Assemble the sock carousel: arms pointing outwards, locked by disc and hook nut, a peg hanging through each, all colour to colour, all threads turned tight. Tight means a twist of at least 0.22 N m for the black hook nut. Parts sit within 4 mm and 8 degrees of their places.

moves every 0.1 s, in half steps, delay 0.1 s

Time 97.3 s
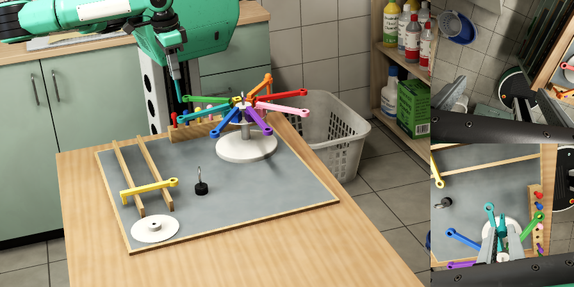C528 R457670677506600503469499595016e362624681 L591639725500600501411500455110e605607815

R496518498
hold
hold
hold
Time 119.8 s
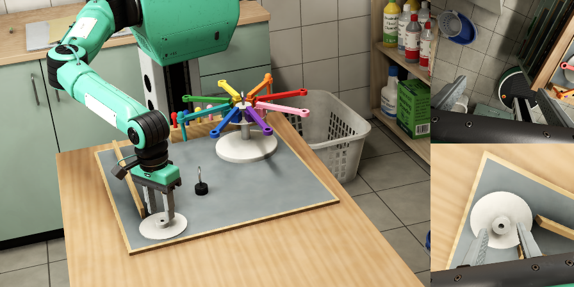C528 R449722597500600500421500562045e392652670 L591639725500600501411500455110e605607815

R500524500500502500495
R498510501
R498500501498500501460
hold
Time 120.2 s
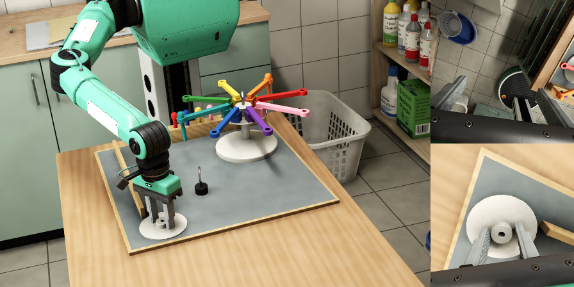C528 R449727596500600500422500562032e393656670 L591639725500600501410500455110e605607815

R500498503
hold
R500494503
R500470503
R499438506
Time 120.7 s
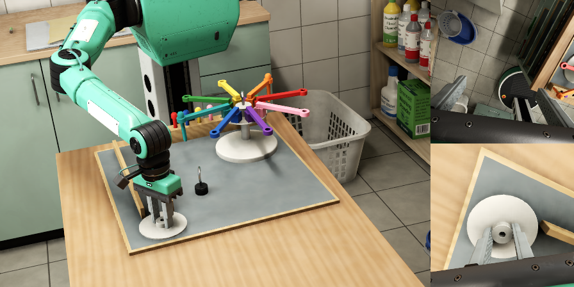C528 R449726596499600500422500562031e394655670 L591639725500600501411500455110e605607815

R508408519499496498500
R519396539502490499500
R534400565502484499500
R546416583500482500500e483454504
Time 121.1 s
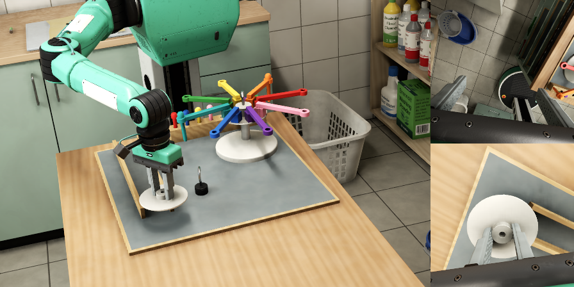C528 R452707602500600500419500559031e389647670 L591639725500600501411500455110e605607815

R552426594500480500500
R553430598503478500500
R556436601503476500500
R558446604500476500500
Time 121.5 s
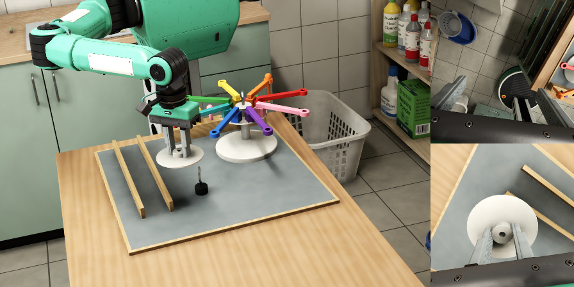C528 R463692621500600499411500546031e384639672 L592639725500600501411500455110e604607815

R561456608500474500500
R562466609503474500500
R565474612503474500500
R564482615502474499500
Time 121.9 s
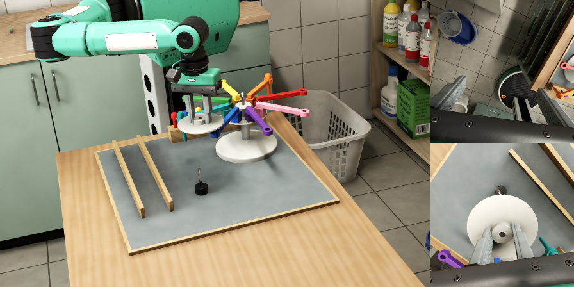C528 R475683643500600499404500529031e386634672 L591639725500600501410500455110e605607815

R564486615500474500500e547488495
R563486614500474500500e552482497
R561486610502474499500
R557488606502474499500
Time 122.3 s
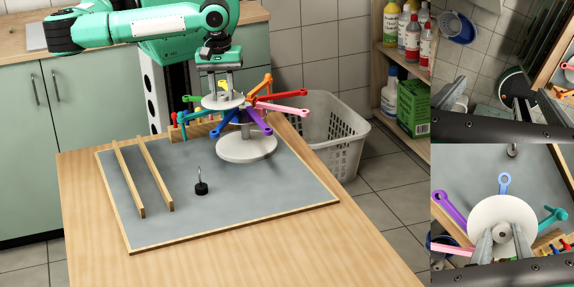C528 R489681667500600499400500510031e395631671 L592639725500600501410500455110e605607815

R547490588502480499500
R537496568500484500500
R521510542500490500500
R509520521
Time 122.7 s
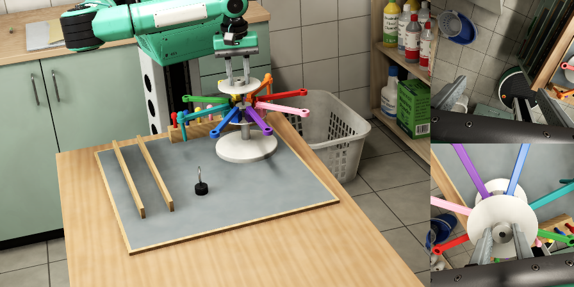C528 R499679683500600499400500495031e406629671 L592639725500600501410500455110e605607815

R501516507
hold
hold
hold
hold
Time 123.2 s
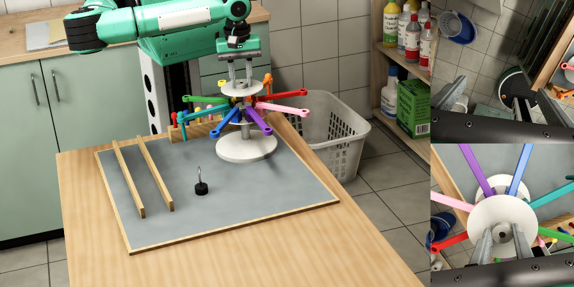C528 R499682685500600499400500495031e408630671 L592639725500600501410500455110e605607815

R497500500
R496500498
R495502497
hold
hold
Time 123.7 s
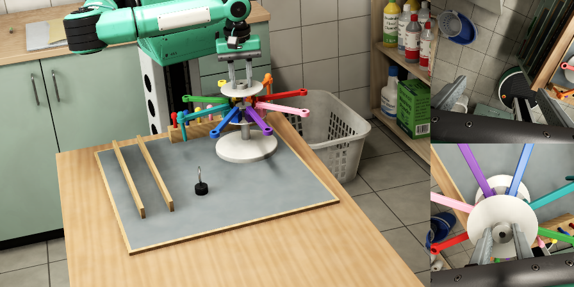C528 R499683684500600499400500495031e407631671 L592639725500600501411500455110e605607815

hold
hold
R498504504502500499500
R500508503
R498510501
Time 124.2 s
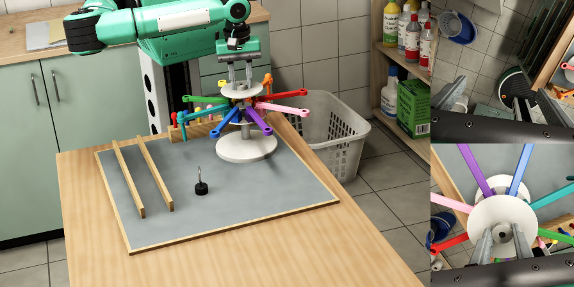C528 R499684685500600500400500495031e407631671 L592639725500600501411500455110e605607815

R498508501
R497510503
R497510503
R497510500
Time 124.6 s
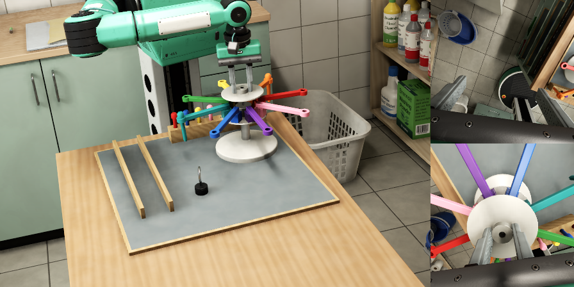C528 R499686685500600500400500495031e407632671 L592639725500600501411500455110e605607815

R497510500
R497510500
R497510503
R497510503
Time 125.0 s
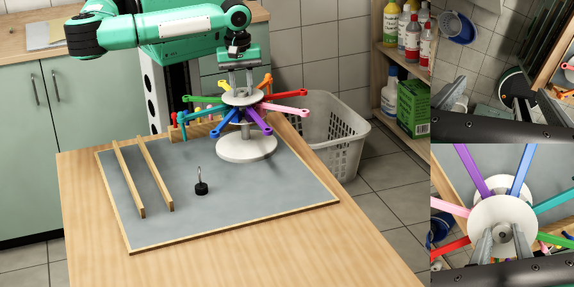C528 R499688684500600500400501495031e407634671 L592639725500600501410500455110e605607815

R498510501
R497508500
R497506500
hold
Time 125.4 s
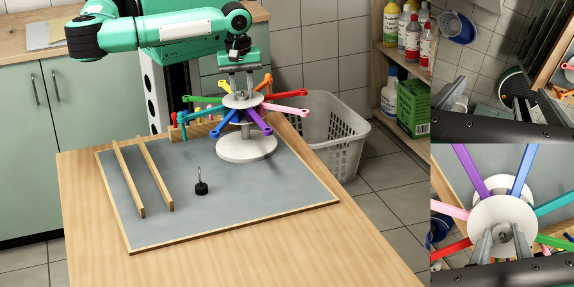C528 R499691684500600500400500495031e407635670 L592639725500600501411500455110e605607815

R497502503
hold
hold
R498498501
hold
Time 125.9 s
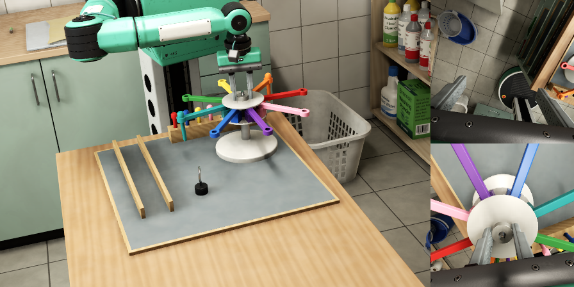C528 R499691684501600500400501495031e407635670 L592639725500600501411500455110e605607815

hold
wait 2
R496498501500500500515
hold
hold
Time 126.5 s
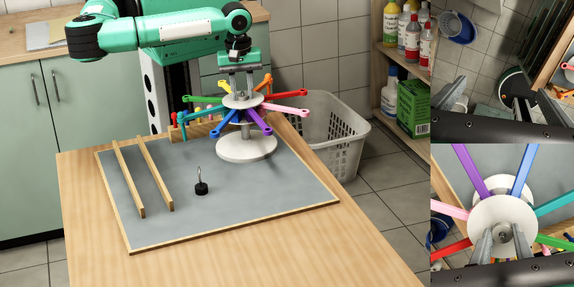C528 R499691684500600500400500495036e407635670 L592639725500600501411500455110e605607815

hold
R498488501
R498466501
R495448497500498497500
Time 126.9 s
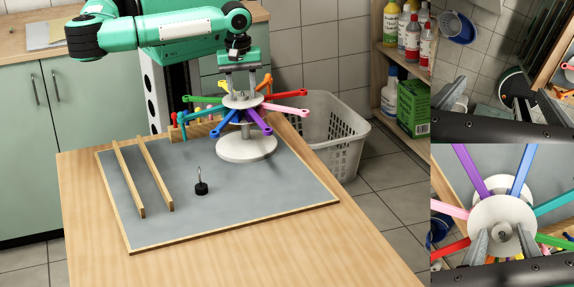C528 R499689684500600500400500495046e407635670 L592639725500600501410500455110e605607815

R487448484
R474462464500498500504
R460484437498496501500
R448502413500494500503
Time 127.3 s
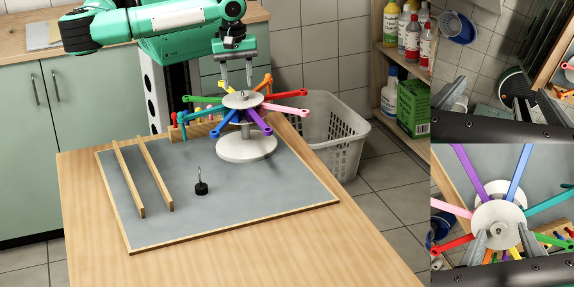C528 R496680679501600500400501493050e404631671 L592639726500600501410500455110e605607815

R441512398500492500500
R436516392500492500500
R436516392498492501500e460514501
R436518392498492501500e464508503
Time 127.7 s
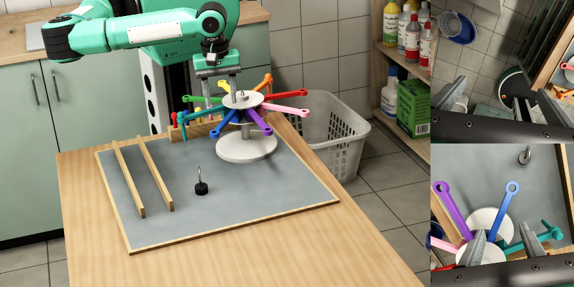C528 R484683657501600501401501488053e393635671 L592639725500600501411500455110e605607815

R439518395498492501500
R444528409498494501500
R456548430498496501500
R471568451
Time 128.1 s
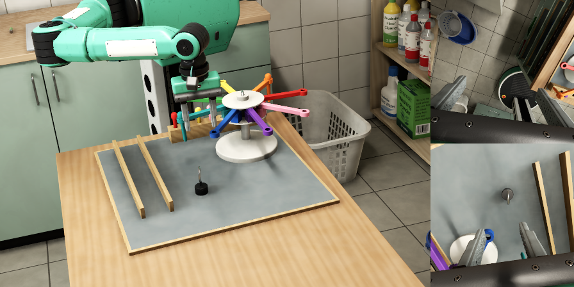C528 R473689637500600501402500483053e387637671 L592639725500600501411500455110e605607815

R483584473498498501500
R492580486
R496558495
R497532500499500498500
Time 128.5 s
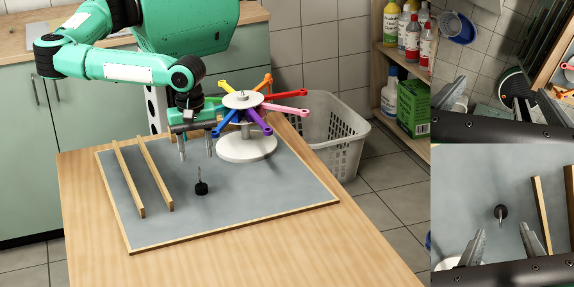C528 R469705631499600500402500481053e386645671 L592639725500600501411500455110e605607815

R498512504
hold
hold
hold
hold
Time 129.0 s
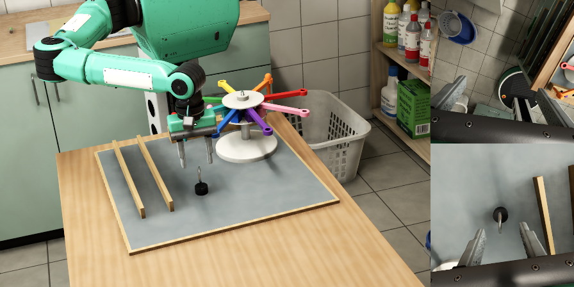C528 R469708631500600500402500481053e385647671 L592639725500600501411500455110e605607815

hold
R500496503
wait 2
R500498503
hold
R498500501500500500493
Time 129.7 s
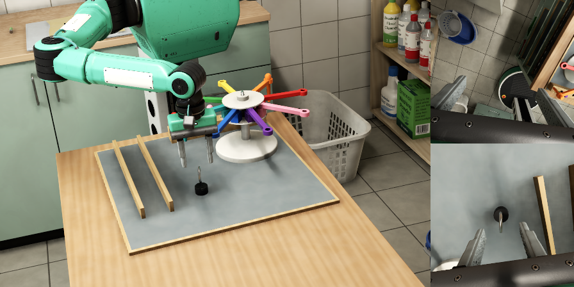C528 R470708631500600500402500481053e385647671 L591639725500600501410500455110e605607815

R500518500500498500500
R502540499
R500556500500498500500
R498562501
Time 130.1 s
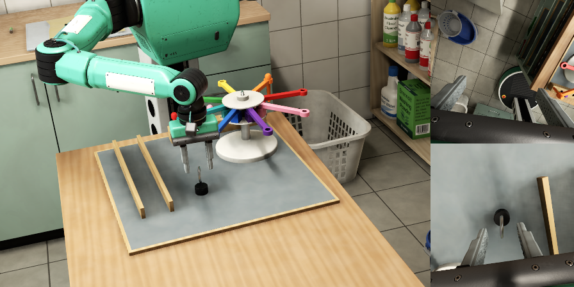C528 R470713631500600500402500480046e386648671 L592639725500600501411500455110e605607815

R500556503
R500548503
R498534501
R498524501500500500496
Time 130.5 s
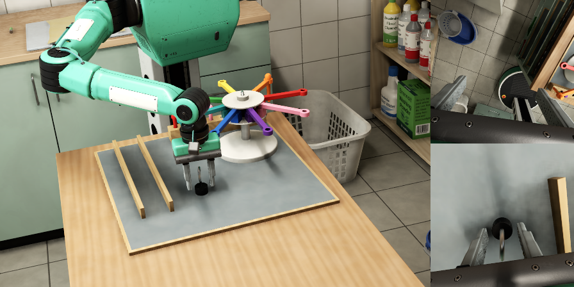C528 R470725631500600500402500480046e387654671 L591639725500600501410500455110e605607815

R498510501
R498502501500500500460
R498498501499500498460
R498498501499500498490
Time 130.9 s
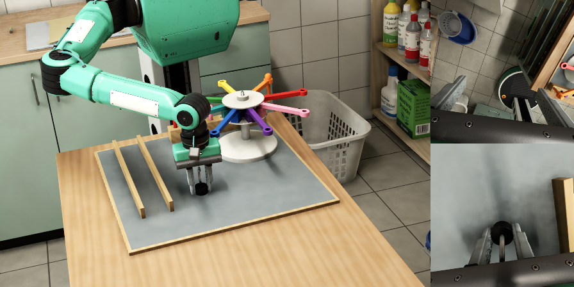C528 R470727631500600500402500480031e388656671 L592639725500600501410500455110e605607815

R497498503500500500490
R498496501500500500490
R498474501
R500444503
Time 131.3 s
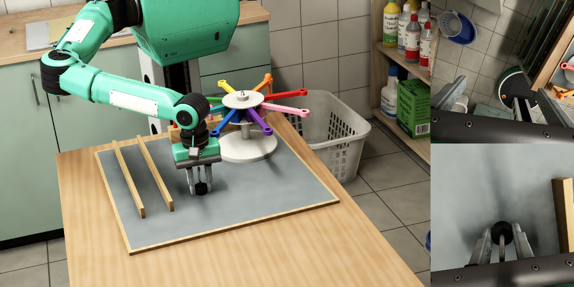C528 R470727631500600500402500480031e387656671 L592639725500600501411500455110e605607815

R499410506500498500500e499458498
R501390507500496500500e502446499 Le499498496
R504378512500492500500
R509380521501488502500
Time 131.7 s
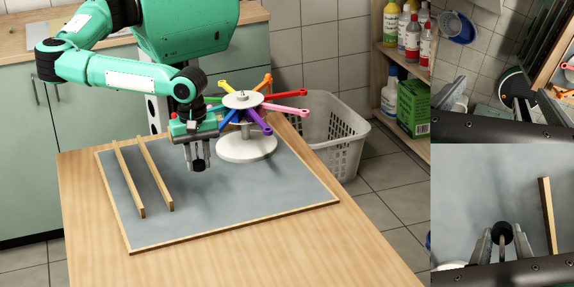C528 R470708632500600500402500478031e386647671 L591639725500600501411500455110e605607815

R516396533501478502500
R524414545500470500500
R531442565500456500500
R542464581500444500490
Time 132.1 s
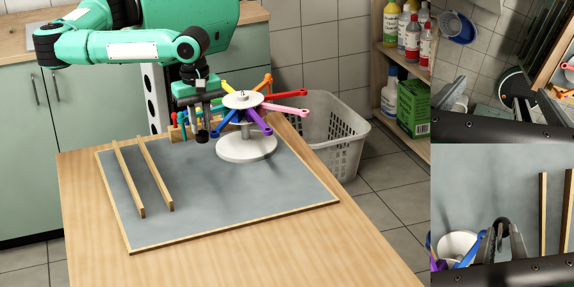C528 R475687639500600500408500461021e387638671 L592639725500600501411500455110e605607815

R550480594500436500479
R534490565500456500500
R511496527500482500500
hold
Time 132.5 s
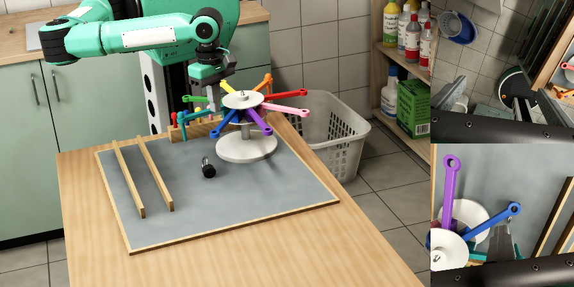C528 R483684654500600500428500431000e391636671 L592639726500600501410500455110e605606815

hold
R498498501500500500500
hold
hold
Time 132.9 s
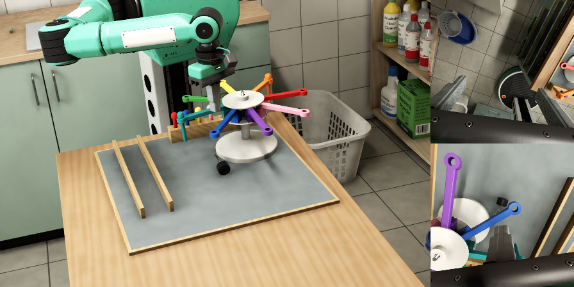C528 R483684654500600500428500430000e391636671 L591639725500600501410500455110e605607815

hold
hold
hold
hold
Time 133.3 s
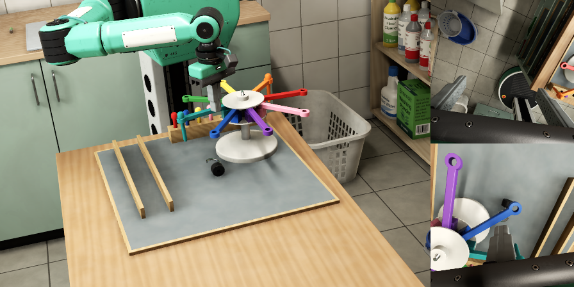C528 R483684654500600500428500430000e392636671 L592639725500600501411500455110e605607815

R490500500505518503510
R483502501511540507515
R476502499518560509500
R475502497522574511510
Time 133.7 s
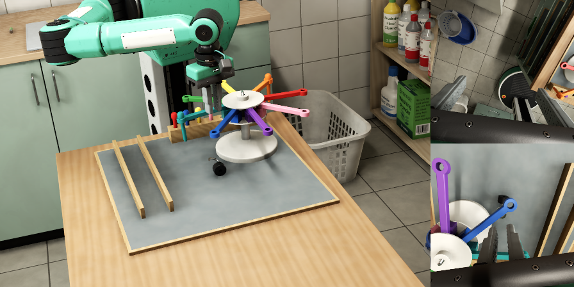C528 R481684654497600505416500445015e392636671 L592639725500600501411500455110e605607815

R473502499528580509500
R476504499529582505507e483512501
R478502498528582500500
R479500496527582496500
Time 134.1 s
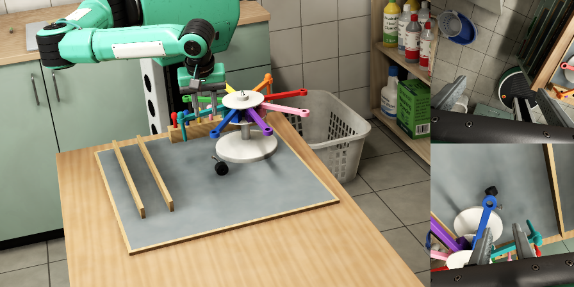C528 R476685653501597526400500501032e389638671 L592639725500600501411500455110e605607815

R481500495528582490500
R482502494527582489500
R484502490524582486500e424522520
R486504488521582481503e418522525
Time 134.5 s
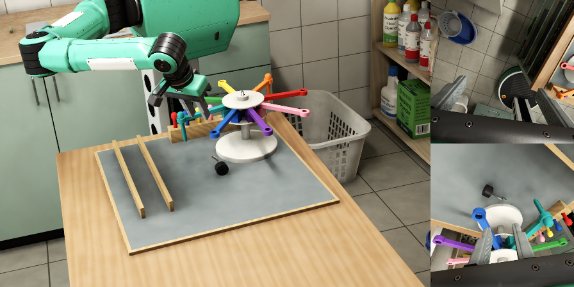C528 R472685652526589537418500558032e377643673 L591639725500600501410500455110e605607815

R484510487518578478500e413526532
R487524487514570479500e421524533
R490554488509552482500
R494580492504534489500
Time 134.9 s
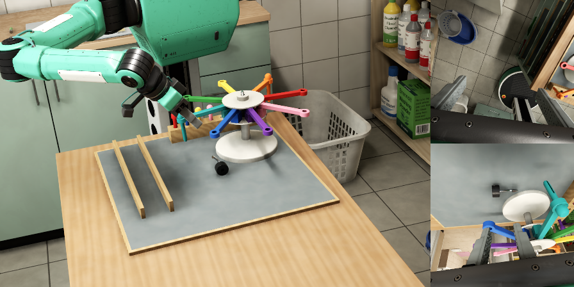C528 R470689649556579524460500592035e359648679 L591639725500600501411500455110e605607815

R497592497502518493500
R500586500500508497500
R498564501
R497540503
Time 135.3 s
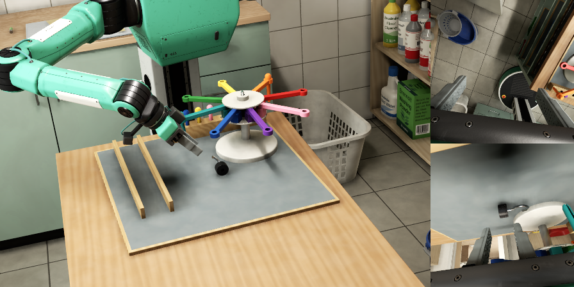C528 R469708648562577519471500596035e354655682 L591639725500600501411500455110e605607815

R498518501
hold
hold
hold
R515510509502500496500
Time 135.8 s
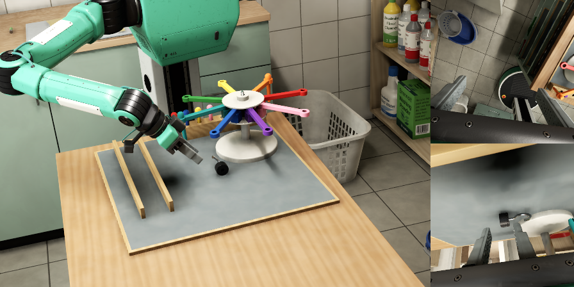C528 R469712648562577518471500596035e355657682 L591639725500600501410500455110e605607815

R530522515502498490500
R538532518502498490500
R539534517502498490500e525520490
R538534516e530520489
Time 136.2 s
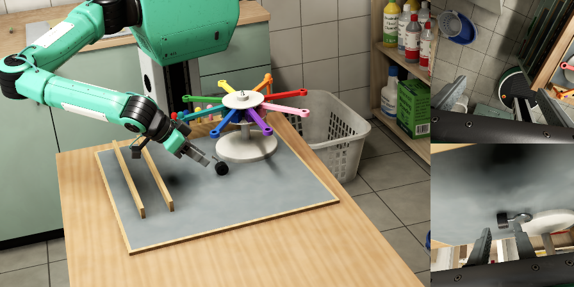C528 R474716650565573520470500596035e357661681 L591639725500600501411500455110e605607815

R534530514502500496500e528520490
R524522511500500497500
R515514509499500498495
R505506503
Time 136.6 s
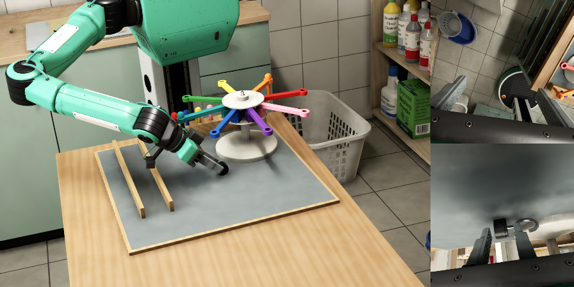C528 R482723652567571522470500595035e362664679 L591639725500600501410500455110e605607815

R501500502500500500470
hold
R500500503
hold
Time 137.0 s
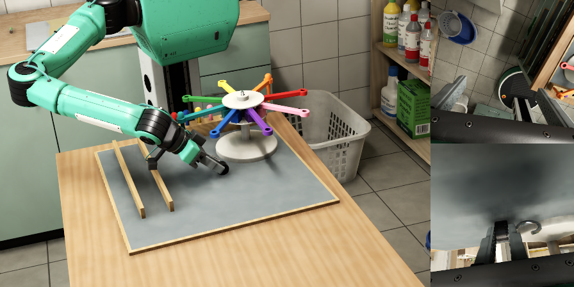C528 R482723653568571521470500595020e363665679 L591639725500600501411500455110e605607815

R498498501
R490490498
R478480489
R464480478500494500500
R454490465500486500500
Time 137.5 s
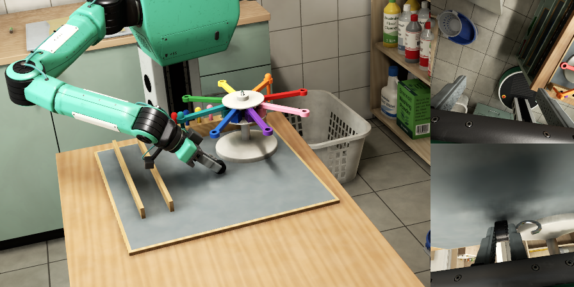C528 R480721651567571522469500595020e361664680 L592639725500600501411500455110e605607815

R462498456500468500500
R476498448500452500500
R483498444500440503500
R482498443498438501500
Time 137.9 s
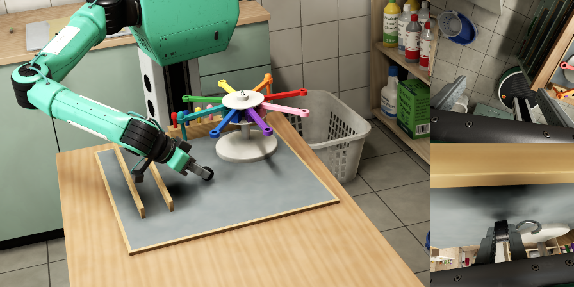C528 R472721640560570539446500584020e366666678 L591639725500600501411500455110e605607815

R481498448498440501500
R482498455500448500500
R486502470498464501500
R492506483498480501500
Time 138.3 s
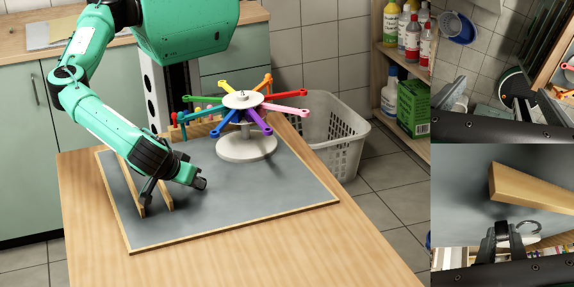C528 R469721629540570559417500556020e390667672 L591639725500600501410500455110e605607815

R495506494498490501500
hold
hold
hold
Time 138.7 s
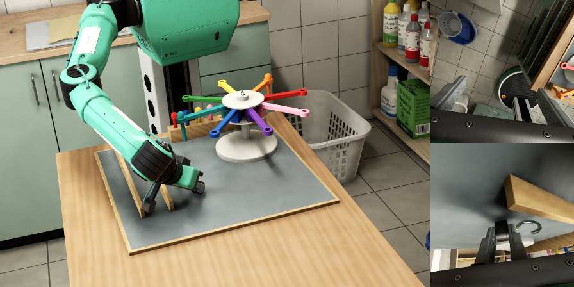C528 R468722628536571561414500550020e398667671 L591639725500600501411500455110e605607815

R498500504
R498502504
R500506503
R498508501
R498508501
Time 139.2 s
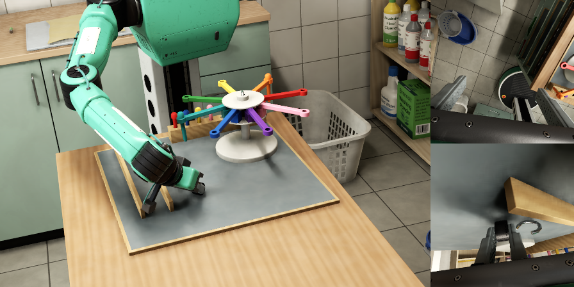C528 R468723628536571561414500550020e398667671 L591639725500600501411500455110e605607815

R500498503
R497498503
hold
R497498503
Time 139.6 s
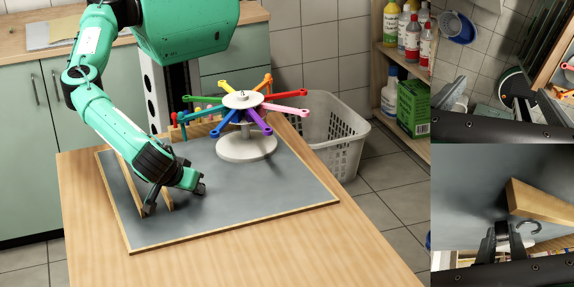C528 R468723628536571561414500550020e399667671 L592639725500600501411500455110e605607815

hold
hold
R497498503500500500515
hold
hold
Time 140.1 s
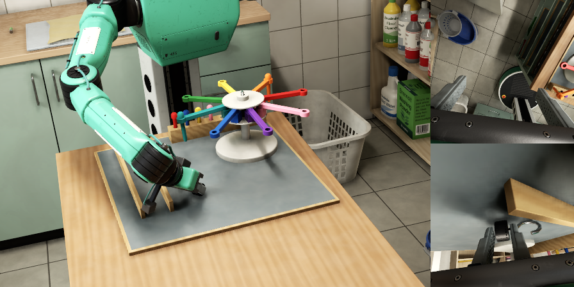C528 R468723628536571561414500551034e398667671 L591639725500600501410500455110e605607815

hold
R500494503
R500472503500502500500
R500448503500506500507
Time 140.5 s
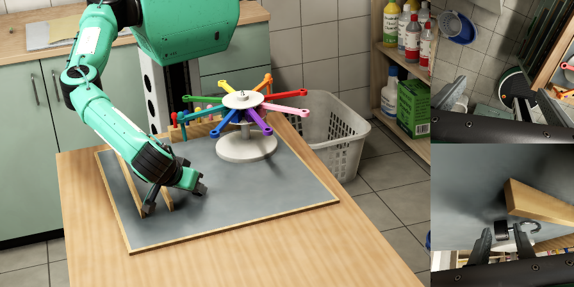C528 R468723628536571561414500551035e398667671 L591639725500600501411500455110e605607815

R500444503500520500500
R504454505500540500511
R505472503500564500500
R505490503500582497507
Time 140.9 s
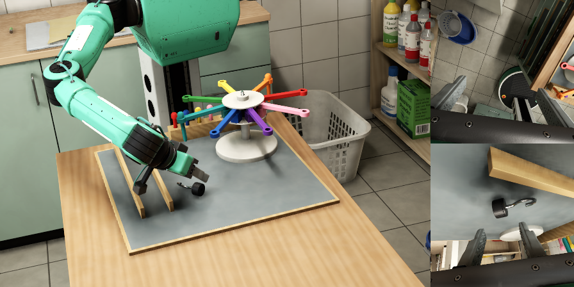C528 R469713628547571552426500567053e388664672 L592639725500600501410500455110e605607815

R504498502500590497500
R501500502500592497503e395486536
R502500499500586500500
R499500498500580500500e444464522
